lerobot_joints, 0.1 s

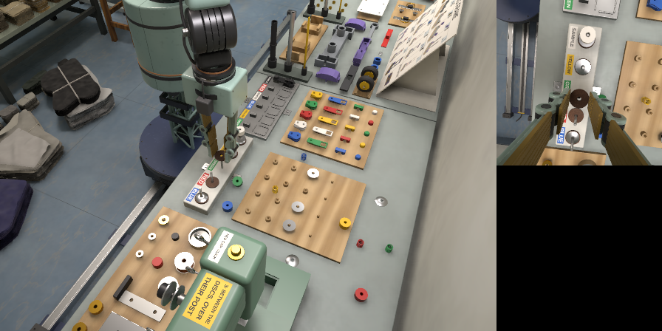R joints 48 41 119 0 20 -137, 474 -495 877, 0 0 -100, 100 -1 0, 34. Torso joints 149. Base. Camera 817 -1062 1590, -27 59 -76, 91 42 0
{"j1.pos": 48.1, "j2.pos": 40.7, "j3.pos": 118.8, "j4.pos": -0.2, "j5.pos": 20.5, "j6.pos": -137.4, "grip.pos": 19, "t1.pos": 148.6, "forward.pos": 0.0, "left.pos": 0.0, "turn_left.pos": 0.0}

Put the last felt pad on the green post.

{"j1.pos": 48.1, "j2.pos": 41.1, "j3.pos": 118.7, "j4.pos": -0.1, "j5.pos": 20.1, "j6.pos": -137.5, "grip.pos": 16, "t1.pos": 148.6, "forward.pos": 0.0, "left.pos": 0.0, "turn_left.pos": 0.0}
